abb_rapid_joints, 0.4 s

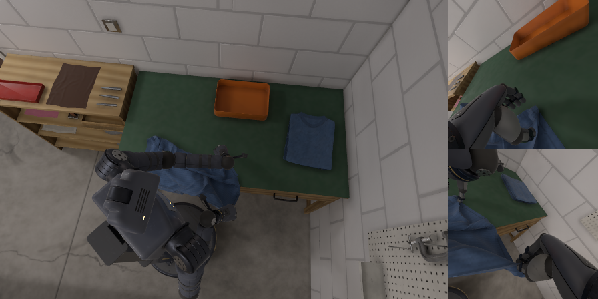R joints -26 16 -26 142 -26 -87 46, 302 -179 957, 0 0 -100, 94 -34 0, 0, tips 15 41 124, 22 50 125, 3 47 126, -12 47 122, -27 49 110. L joints 32 0 -53 66 -10 -99 108, 532 75 848, 0 0 -100, -45 -89 0, 56, tips 15 -12 125, 21 -82 126, 4 -82 125, -13 -82 122, -27 -84 109. Torso joints 851. Base. Camera 144 -309 2361, 26 25 -93, 71 -70 0
T_ROB_R: MoveAbsJ [-26.3,15.5,-25.7,142.1,-26.2,-86.8,45.5], vmax, fine, tool0;
T_ROB_R: g_MoveTo 0.0;
T_ROB_R: Set_thumb [14.9,41.2,123.9];
T_ROB_R: Set_index [22.0,49.7,125.5];
T_ROB_R: Set_middle [2.9,47.4,125.6];
T_ROB_R: Set_ring [-12.5,47.1,121.6];
T_ROB_R: Set_little [-27.1,48.7,109.6];
T_ROB_L: MoveAbsJ [31.6,-0.2,-52.5,66.1,-10.5,-99.5,107.9], vmax, fine, tool0;
T_ROB_L: g_MoveTo 55.7;
T_ROB_L: Set_thumb [15.1,-11.5,124.7];
T_ROB_L: Set_index [20.9,-82.1,125.6];
T_ROB_L: Set_middle [3.9,-82.2,124.9];
T_ROB_L: Set_ring [-12.5,-82.2,121.8];
T_ROB_L: Set_little [-27.5,-83.8,109.3];
Set_torso [851.0];
Set_base [0.0,0.0,0.0];

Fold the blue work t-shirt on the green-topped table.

T_ROB_R: MoveAbsJ [-26.3,15.6,-25.7,142.1,-26.1,-86.8,45.5], vmax, fine, tool0;
T_ROB_R: Set_thumb [21.5,82.9,97.2];
T_ROB_R: Set_index [17.4,22.6,110.4];
T_ROB_R: Set_middle [5.8,34.7,118.3];
T_ROB_R: Set_ring [-12.5,47.1,121.5];
T_ROB_R: Set_little [-27.6,49.6,109.6];
T_ROB_L: MoveAbsJ [31.5,-0.9,-52.6,63.5,-10.8,-97.4,108.6], vmax, fine, tool0;
T_ROB_L: g_MoveTo 55.6;
T_ROB_L: Set_thumb [15.1,-11.6,124.7];
T_ROB_L: Set_index [20.5,-82.9,125.5];
T_ROB_L: Set_middle [3.8,-82.5,125.7];
T_ROB_L: Set_ring [-12.6,-82.1,122.0];
T_ROB_L: Set_little [-27.5,-84.0,109.3];
Set_base [-0.1,0.0,0.0];
